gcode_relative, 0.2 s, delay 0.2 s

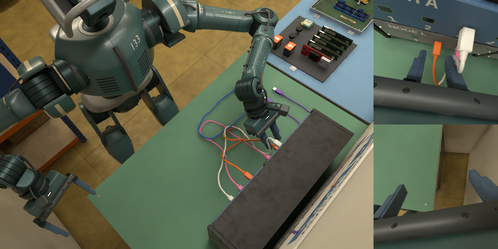R 373 -328 1031, 47 22 -85, 44 -90 0, 110. L 528 254 936, 56 8 -82, 14 -99 0, 34. Base. Camera 737 -155 1807, -43 23 -87, 60 79 -9

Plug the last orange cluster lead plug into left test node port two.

T2 G91 G1 X-29.4 Y-2.2 Z32.2 A0.1 B0.2 C2.3 S33.8
